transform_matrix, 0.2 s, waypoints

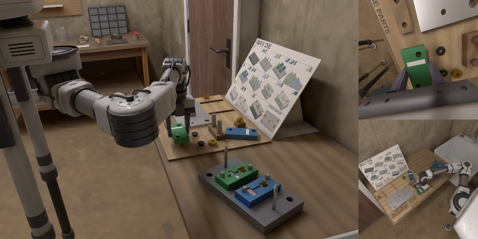R 575 -24 49, 0 0 -100, 99 -12 0, 50. Base. Camera 305 -868 519, 28 86 -43, 94 -33 -5
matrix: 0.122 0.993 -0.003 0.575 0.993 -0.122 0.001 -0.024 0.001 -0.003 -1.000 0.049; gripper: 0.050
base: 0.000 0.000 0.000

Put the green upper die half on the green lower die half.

matrix: 0.165 0.986 -0.003 0.578 0.986 -0.165 0.002 -0.034 0.001 -0.003 -1.000 0.094; gripper: 0.040
